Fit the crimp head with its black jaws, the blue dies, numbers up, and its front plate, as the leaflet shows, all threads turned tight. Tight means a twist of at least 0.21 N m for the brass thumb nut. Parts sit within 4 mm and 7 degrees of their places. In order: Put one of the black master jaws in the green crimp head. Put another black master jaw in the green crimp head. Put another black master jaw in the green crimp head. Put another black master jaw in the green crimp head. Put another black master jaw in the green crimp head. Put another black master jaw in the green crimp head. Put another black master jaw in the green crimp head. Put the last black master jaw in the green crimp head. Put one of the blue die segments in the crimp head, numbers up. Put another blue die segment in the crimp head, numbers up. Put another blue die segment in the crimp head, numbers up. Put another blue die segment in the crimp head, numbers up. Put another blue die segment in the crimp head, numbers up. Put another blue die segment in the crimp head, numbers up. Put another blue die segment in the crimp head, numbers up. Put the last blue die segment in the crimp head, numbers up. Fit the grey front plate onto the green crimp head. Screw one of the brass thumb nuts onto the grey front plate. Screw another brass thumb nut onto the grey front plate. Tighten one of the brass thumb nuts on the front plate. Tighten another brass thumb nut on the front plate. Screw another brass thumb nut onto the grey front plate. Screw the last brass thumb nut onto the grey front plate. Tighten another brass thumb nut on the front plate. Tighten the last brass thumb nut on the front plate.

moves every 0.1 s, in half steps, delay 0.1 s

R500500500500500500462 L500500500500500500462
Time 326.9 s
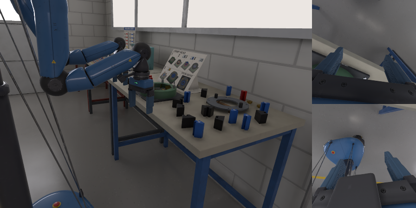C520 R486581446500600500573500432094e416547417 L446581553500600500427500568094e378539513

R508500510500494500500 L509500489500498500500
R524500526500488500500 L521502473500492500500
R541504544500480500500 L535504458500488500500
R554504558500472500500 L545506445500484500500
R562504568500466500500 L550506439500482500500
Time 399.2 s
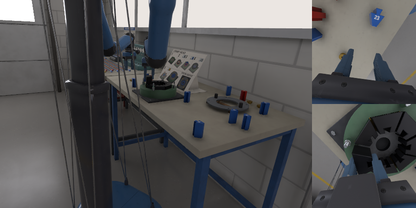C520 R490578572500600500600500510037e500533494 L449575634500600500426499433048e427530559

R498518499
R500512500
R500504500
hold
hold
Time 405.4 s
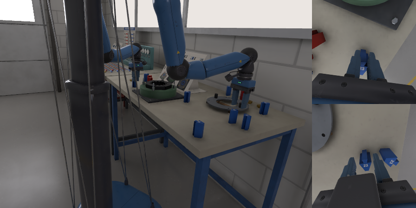C520 R601583476500600500552500415042e524539461 L464590611499600499421499438014e427537541

hold
L500494500
L500476500
L504454498501498498500
L518438489502490501500
L534428476502482501500
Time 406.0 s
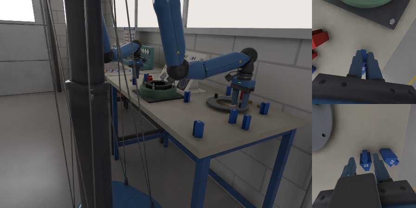C520 R601583476500600500552500415042e524539461 L466582610500600500423499436014e428537541

L553428466500474500500
L569438457500466500500
L583452447503460497500
L591464441505454494500
L596476438503450497500
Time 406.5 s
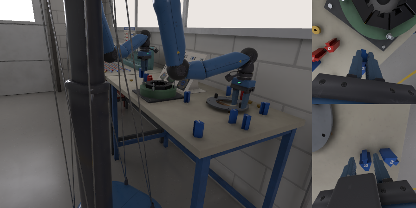C520 R601583476500600500552500415042e524539461 L485567598501600502450502414014e435536540

L599484435498450499500
L599494437497452500500
L598500442497452503500
L588504447497456503500
L575506453499464502500
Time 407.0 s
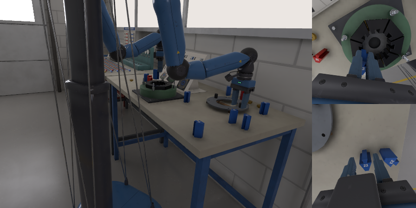C520 R601583476500600500552500415042e524539461 L512567582499600500493500400014e449531539

L557508462500470500500
L540506471501478498500
L520502486500488500500
L505498497
hold
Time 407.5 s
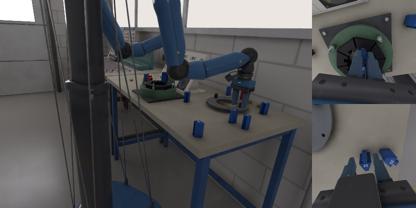C520 R601583476500600500552500415042e524539461 L522568575500600500510500401014e454529538

hold
hold
hold
L498496499
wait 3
L497502500
L496508499500498500500
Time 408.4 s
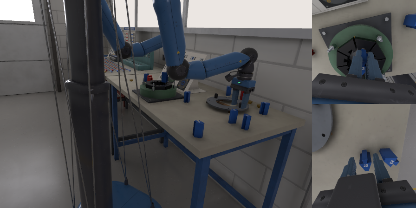C520 R601583476500600500552500415042e524539461 L522568575500600500510500401014e454529538

L496506499
L498502499500498500500
L500506500
L500510500
hold
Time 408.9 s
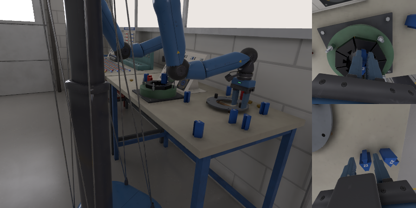C520 R601583476500600500552500415042e524539461 L521571575500600500512500401014e453530538

L498498499
hold
hold
L500514500
R500502500 L500534500
R500514500 L498540499
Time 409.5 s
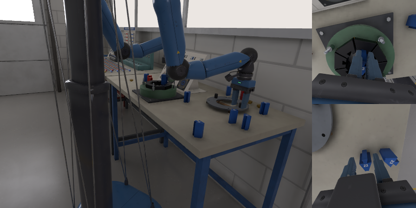C520 R601584476500600500552500415042e524539461 L521575575500600500512500401014e452530537

R500526500 L498536499
R498532499 L498526499
R498530499500498500500 L498516499
R498518499
hold
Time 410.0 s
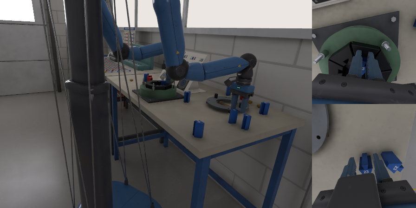C520 R601591476499600500553500415042e523539461 L521583575500600500512500401014e451531537

hold
R497498500501500498465 L500500500500500500514
hold
R500500500500500500500
hold
